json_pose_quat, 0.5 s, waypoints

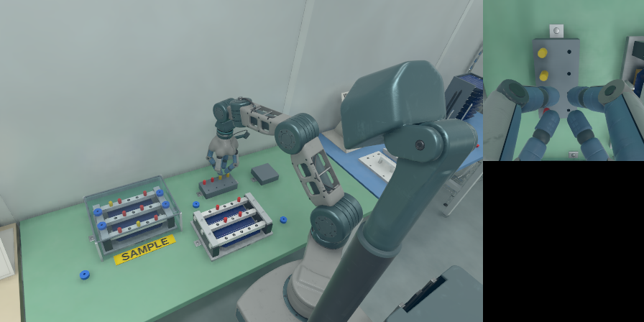R 618 -21 118, -1 1 -100, -69 73 1, 20, tips 0 -20 158, 19 0 158, 0 20 157, -20 0 158. Base. Camera -150 453 921, 62 -45 -64, -52 -85 10
{"arm": {"position": [0.618, -0.021, 0.118], "rotation": [0.003, 0.369, -0.929, -0.006], "gripper": 0.020, "thumb": [0.000, -0.020, 0.158], "index": [0.019, 0.000, 0.158], "middle": [0.000, 0.020, 0.157], "ring": [-0.020, 0.000, 0.158]}, "base": [0.000, 0.000, 0.000]}

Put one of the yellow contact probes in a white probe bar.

{"arm": {"position": [0.649, -0.035, 0.055], "rotation": [0.000, 0.369, -0.929, -0.002], "thumb": [0.000, -0.019, 0.157], "index": [0.020, 0.000, 0.158]}}
